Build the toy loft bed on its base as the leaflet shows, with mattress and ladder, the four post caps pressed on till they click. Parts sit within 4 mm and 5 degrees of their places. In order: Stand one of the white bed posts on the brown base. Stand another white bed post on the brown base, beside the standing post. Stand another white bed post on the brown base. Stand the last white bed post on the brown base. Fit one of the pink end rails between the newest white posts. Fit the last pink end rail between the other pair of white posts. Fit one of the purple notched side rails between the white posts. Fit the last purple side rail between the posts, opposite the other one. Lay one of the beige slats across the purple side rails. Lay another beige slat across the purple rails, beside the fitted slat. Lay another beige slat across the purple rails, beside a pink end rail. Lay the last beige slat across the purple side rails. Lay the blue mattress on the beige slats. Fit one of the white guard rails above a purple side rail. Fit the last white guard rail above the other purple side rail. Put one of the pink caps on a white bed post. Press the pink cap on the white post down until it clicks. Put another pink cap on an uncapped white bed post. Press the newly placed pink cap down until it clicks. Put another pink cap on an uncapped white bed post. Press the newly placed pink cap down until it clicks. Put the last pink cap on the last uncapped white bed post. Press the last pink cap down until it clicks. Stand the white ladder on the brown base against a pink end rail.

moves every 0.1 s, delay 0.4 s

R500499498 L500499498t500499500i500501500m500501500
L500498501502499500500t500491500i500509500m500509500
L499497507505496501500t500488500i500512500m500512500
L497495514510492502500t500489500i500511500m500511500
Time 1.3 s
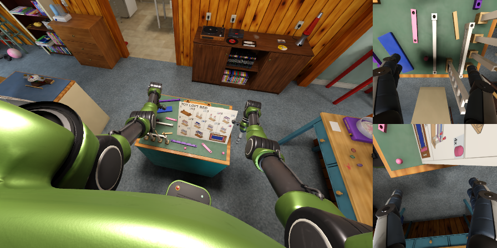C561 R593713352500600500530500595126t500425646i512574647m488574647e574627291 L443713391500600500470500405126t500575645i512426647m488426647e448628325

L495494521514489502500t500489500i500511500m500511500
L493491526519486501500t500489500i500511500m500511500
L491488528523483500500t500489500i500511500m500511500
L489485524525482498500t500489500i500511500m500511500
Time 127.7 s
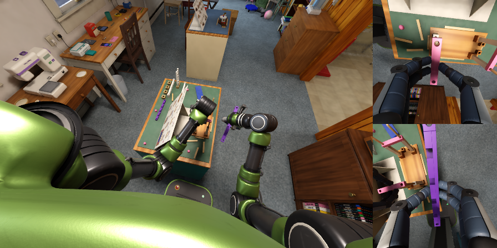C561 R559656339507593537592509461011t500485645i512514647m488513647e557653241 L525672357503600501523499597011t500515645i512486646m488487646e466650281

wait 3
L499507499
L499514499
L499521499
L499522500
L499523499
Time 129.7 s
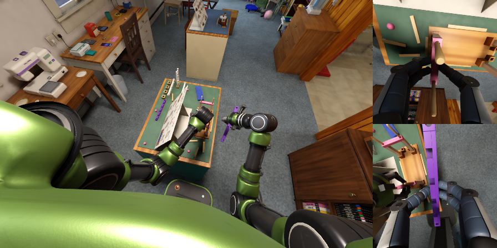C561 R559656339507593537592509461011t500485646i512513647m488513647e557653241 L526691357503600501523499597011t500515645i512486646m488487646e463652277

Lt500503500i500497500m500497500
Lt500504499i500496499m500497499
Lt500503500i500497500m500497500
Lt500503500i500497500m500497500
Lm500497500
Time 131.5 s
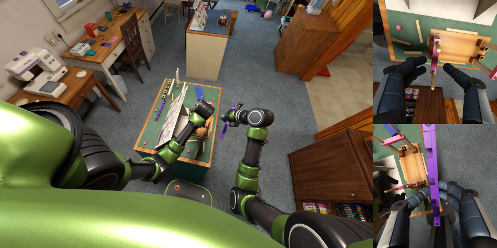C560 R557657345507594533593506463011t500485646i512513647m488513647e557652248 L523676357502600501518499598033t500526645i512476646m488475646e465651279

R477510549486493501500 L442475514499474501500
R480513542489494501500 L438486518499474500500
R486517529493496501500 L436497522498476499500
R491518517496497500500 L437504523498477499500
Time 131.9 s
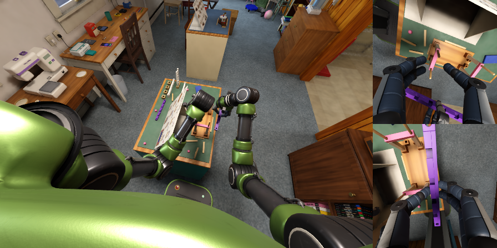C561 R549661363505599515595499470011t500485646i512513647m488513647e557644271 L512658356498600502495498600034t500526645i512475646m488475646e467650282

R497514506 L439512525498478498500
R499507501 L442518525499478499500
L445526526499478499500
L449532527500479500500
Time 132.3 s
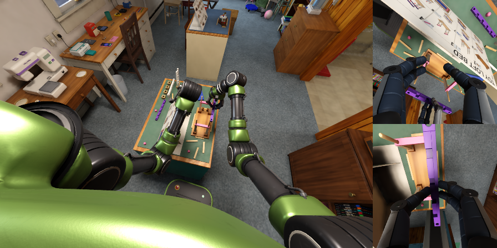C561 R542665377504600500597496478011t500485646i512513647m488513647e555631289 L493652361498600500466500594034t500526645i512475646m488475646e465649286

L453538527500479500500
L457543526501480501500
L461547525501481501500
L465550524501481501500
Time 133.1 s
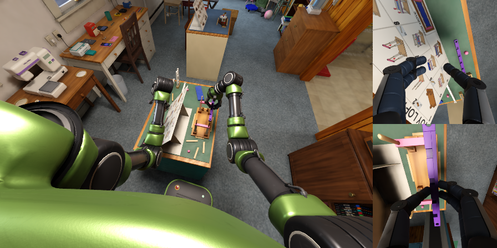C561 R541669379504600499598496479011t500485646i512513647m488513647e555630291 L458671380502600497425504566034t500526645i512475646m488475646e455649291

L477555521502484502500
L480553520503485502500
L485545516503488502500
L489534512502491501500
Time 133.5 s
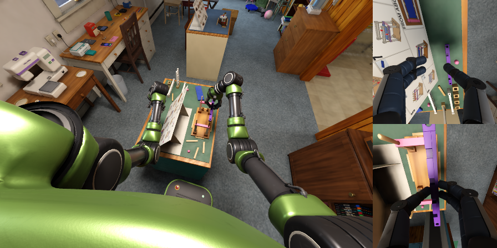C561 R541669379504600499598496479011t500485646i512513647m488513647e555630291 L447690388502600497413503549034t500526645i512475646m488475646e453647296

L494519506
L498508502501497500500
hold
hold
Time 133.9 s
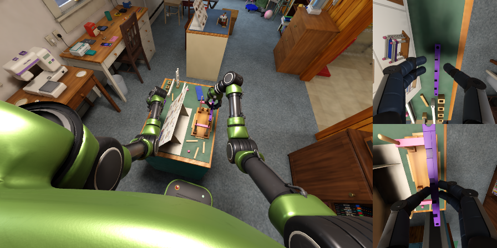C561 R541669379504600499598496479011t500485646i512513647m488513647e555630291 L439708395501600499405501532034t500526645i512475646m488475646e451644303

hold
hold
R501499499
L501499499
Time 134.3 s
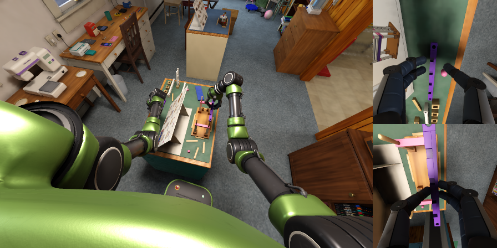C561 R541669379504600499598496479011t500485646i512513647m488513647e555630291 L438713397500600500404500528034t500526645i512475646m488475646e451642306

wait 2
R502503497500500501500
R503506496500501502500 L501499499
R503509496
R502508497
R501507498
R501506498
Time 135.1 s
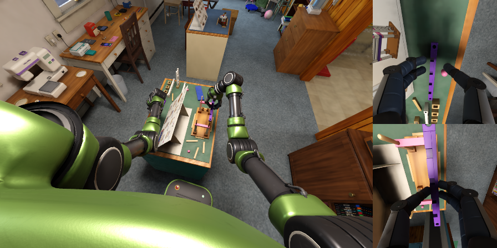C561 R541669379504600499598496479011t500485646i512513647m488513647e555630291 L438713397500600500404500528034t500526645i512475646m488475646e451642306

hold
hold
hold
hold
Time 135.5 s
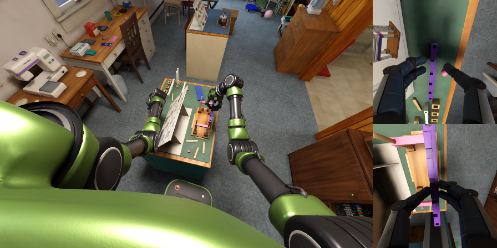C561 R542672379503600499598497478011t500485646i512513647m488513647e556631290 L438713397500600500404500528034t500526645i512475646m488475646e451642307

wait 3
R500507499
R500515499
R500522498
R501524498
R501524498
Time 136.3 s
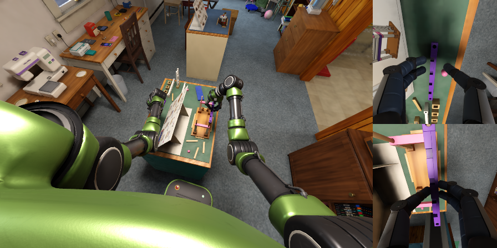C561 R542673378503600499598497478011t500485646i512513647m488513647e556631289 L438713397500600500404500528034t500526645i512475646m488475646e451642307

R501523498
R501520499
R500516498
R500509499
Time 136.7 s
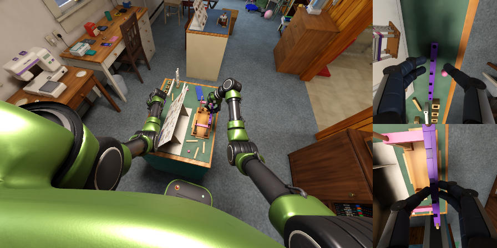C561 R542680378503600499598497478011t500485646i512513647m488513647e556632289 L438713397500600500404500528034t500526645i512475646m488475646e451642306

hold
hold
hold
hold
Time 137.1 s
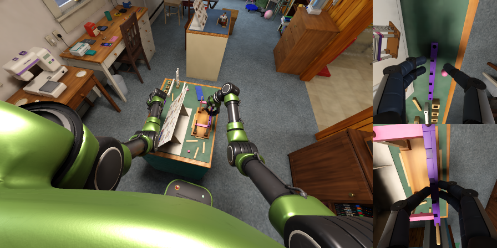C561 R542687379503600499598497478011t500485646i512513647m488513647e556632288 L438713397500600500404500528034t500526645i512475646m488475646e451642307

Rt500504498i500496498m500495498
Rt500500501i500500501m500500501
R501501498t500499500i500502500m500502500
Rt500498500i500503500m500503500
Rt500497499i500504499m500504499
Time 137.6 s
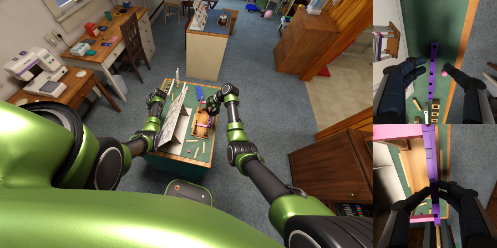C561 R542688379503600499598497478011t500484646i512513646m488513647e556632289 L438713397500600501404500528034t500526645i512475646m488475646e451642307

Rt500495500i500505500m500506500
Rt500496500m500505500
Rt500498500
hold
Ri500501500
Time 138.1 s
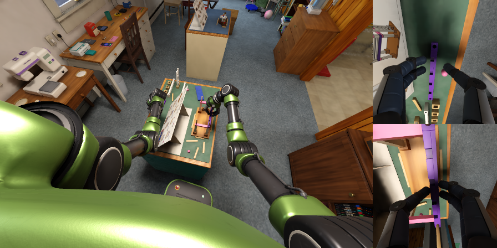C561 R542688378503600499598497478017t500482646i512516646m488516647e556632288 L438713397500600500404500528034t500526645i512475646m488475646e451642307

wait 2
R499488499
R498476499t500497500i500503500m500502500
R497463495500501500500
R496457488500503499500t500498500m500502500
R494456472499508498500
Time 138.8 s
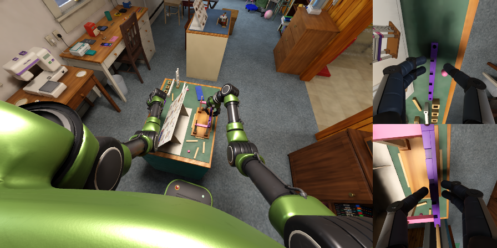C561 R542688378503600499598497478025t500478646i512520647m488521647e556632288 L438713397500600500404500528034t500526645i512475646m488475646e451642306

R492460457499511498500
R489472443499511497500
R485487436499509497500
R482505435500504498500
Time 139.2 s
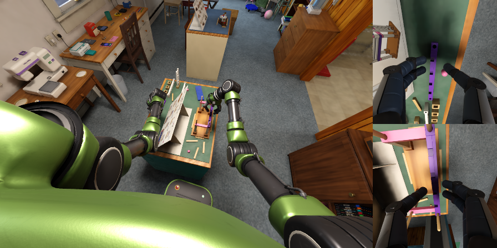C561 R541678377503600499597497477029t500476646i512523647m488522647e555633287 L438713397500600500404500528034t500526645i512475646m488475646e451642306

R480519437500501499500
R478531441501498499500
R477538446501497500500
R477545451500497501500
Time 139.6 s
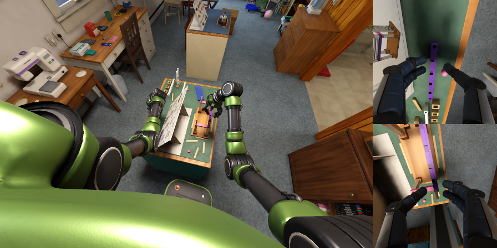C561 R537668361506600499594494466030t500476646i512523647m488523647e553641275 L438713397500600500404500528034t500526645i512475646m488475646e451642307

R478550455500498502500
R479554460500499503500
R479556463500500504500
R480557467500500504500
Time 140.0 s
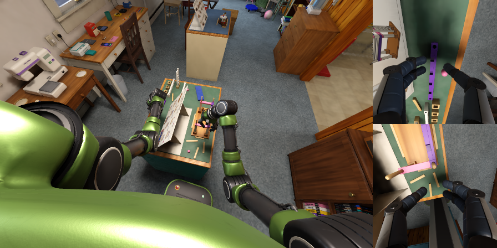C561 R530676342507600500594493466030t500476646i512523647m488523647e552650255 L438713397500600500404500528034t500526645i512475646m488475646e451642307

R482555471500501504500
R487548478
R492537485
R496523492501500502500
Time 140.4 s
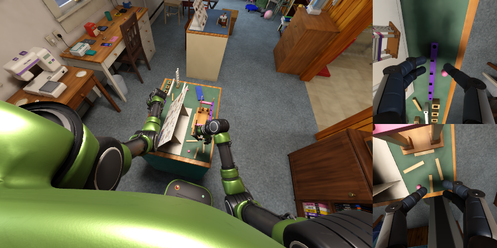C561 R522694328504600500595496468030t500476646i512523647m488523647e553653239 L438713398500600501404500528034t500526645i512475646m488475646e451642307

hold
hold
hold
R501499499500500500500
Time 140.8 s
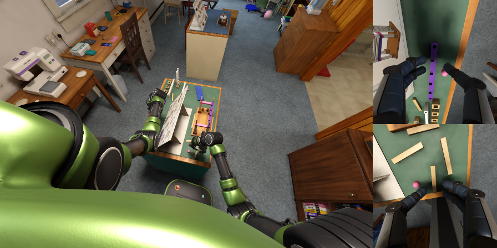C561 R517711320501600499594499467030t500476646i512523647m488523647e554654231 L438713398500600501404500528034t500526645i512475646m488475646e451642307

hold
hold
hold
R500508499500501500500t500501500i500499500m500498500
R499517499500502499500t500505499i500497499m500496499
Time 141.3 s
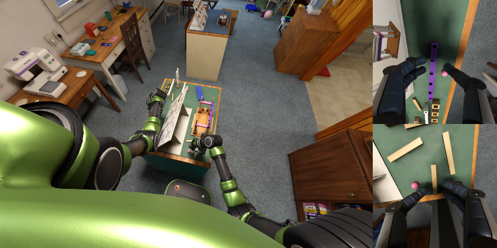C561 R516714320500600500594500467030t500476646i512523647m488523647e554654230 L438713398500600501404500528034t500526645i512475646m488475646e451642307

R499524499500503499500t500504500i500497500m500496500
R499525499t500502499m500498499
R500523499t500505498i500496499m500495498
R500520499t500501500i500499500m500499500
R500513499t500504500i500498500m500497500
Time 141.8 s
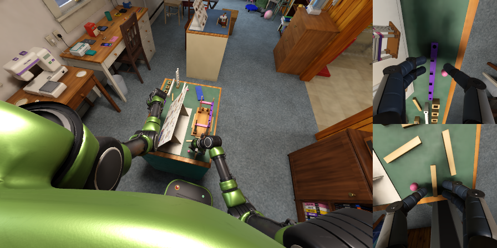C561 R516717320501600500594499466025t500478645i512522646m488521647e554654230 L438713398500600500404500528034t500526645i512475646m488475646e451642307

Rt500506498i500496499m500496499
Rt500499500i500499500m500500501
Rt500496502m500503501
Rt500495502i500502501
